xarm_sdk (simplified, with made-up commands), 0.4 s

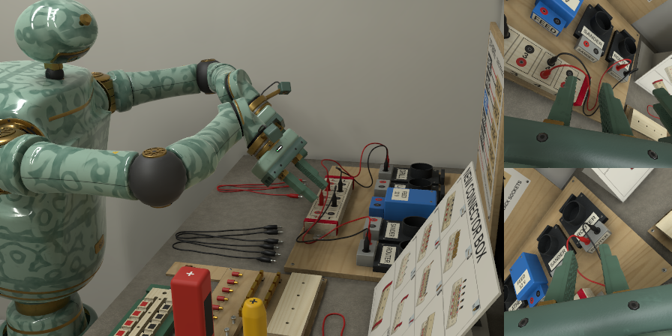R 649 -93 157, 75 -20 -63, -54 -73 -41, 28. L 614 79 174, 72 -28 -64, 1 -91 42, 28. Base. Camera 653 -1241 625, -11 93 -34, 99 10 -3
right.set_servo_cartesian([648.5, -93.3, 156.9, -146.6, -41.2, -59.7])
right.set_gripper_position(213)
left.set_servo_cartesian([614.1, 79.3, 173.5, 146.9, -40.4, 23.7])
left.set_gripper_position(214)
base.move(0.0, 0.0, 0.0)

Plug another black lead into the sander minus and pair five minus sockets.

right.set_servo_cartesian([630.2, -95.3, 155.3, -178.5, -54.7, -18.5])
left.set_servo_cartesian([607.9, 68.3, 171.4, 177.2, -54.2, -14.4])
base.move(-0.1, 0.0, 0.0)
